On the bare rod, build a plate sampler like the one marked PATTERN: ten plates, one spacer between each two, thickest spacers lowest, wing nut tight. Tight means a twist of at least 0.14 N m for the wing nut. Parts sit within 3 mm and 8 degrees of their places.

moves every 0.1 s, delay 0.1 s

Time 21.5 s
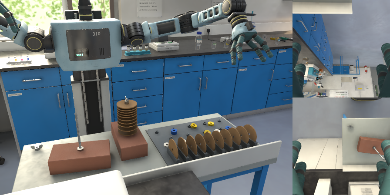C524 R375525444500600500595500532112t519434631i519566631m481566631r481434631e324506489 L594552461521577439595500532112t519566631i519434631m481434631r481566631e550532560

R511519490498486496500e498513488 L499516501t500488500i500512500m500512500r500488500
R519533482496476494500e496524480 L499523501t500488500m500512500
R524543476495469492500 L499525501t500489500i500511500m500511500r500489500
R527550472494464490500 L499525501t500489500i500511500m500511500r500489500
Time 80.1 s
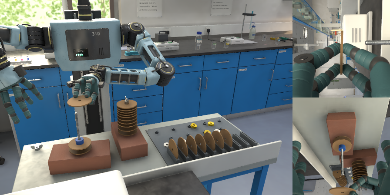C524 R407580413537593505485500599112t519434631i519566631m481566631r481434631e333527465 L444578426497501400501600501000t518507630i519494631m481494631r481507631e517583512

L496520501
L500510501
hold
hold
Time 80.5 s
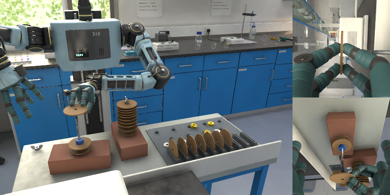C524 R407579413537593505485500599112t519434631i519566631m481566631r481434631e333527465 L441585426497500400500600500000t518507630i519494631m481494631r481507631e513587512

hold
L500501501
L500502501
L500505502
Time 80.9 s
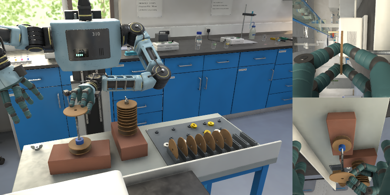C524 R407579413537593505485500599112t519434631i519566631m481566631r481434631e333527465 L441585426497500400500600500000t518507630i519494631m481494631r481507631e513587512

L500507502
L501509502
L501508501
L501506501
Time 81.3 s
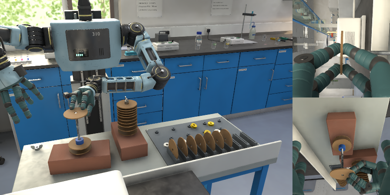C524 R407580413537593505485500599112t519434631i519566631m481566631r481434631e333527465 L441588426497500400500600500000t518507630i519494631m481494631r481507631e512588513

hold
hold
hold
L501508501
L501517501
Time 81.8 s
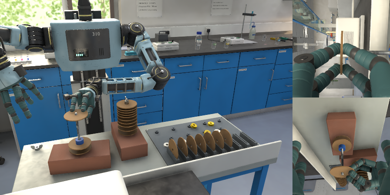C524 R407580413537593505485500599112t519434631i519566631m481566631r481434631e333527465 L441589426497500400500600500000t518507630i519494631m481494631r481507631e512589513

L501525501504500500500e497504502
L501528501509500499500e498502501
L500528501514500499500e498500499
L500527501516500499500e498500499
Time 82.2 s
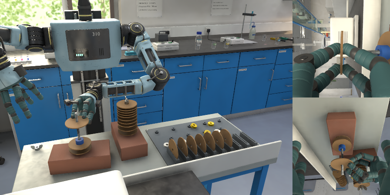C524 R407580413537593505485500599112t519434631i519566631m481566631r481434631e333527465 L441597426497505400500600505000t518507630i519494631m481494631r481507631e512590514

L500525501517500499500e498499498
L501522500515500500500e498498497
L501514500510500500500
L501506501
